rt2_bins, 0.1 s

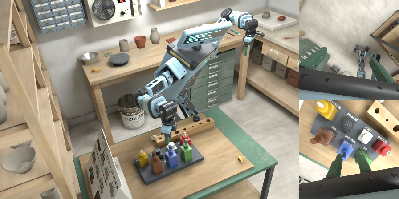R 332 -700 218, -7 -1 -100, -30 95 1, 36. L 368 364 278, 0 0 -100, 0 -100 0, 110. Base. Camera 966 -1540 1238, -54 62 -58, 80 60 -10

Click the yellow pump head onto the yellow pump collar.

0 130 130 128 129 128 133 171 128 128 128 128 128 128 0 128 128 128
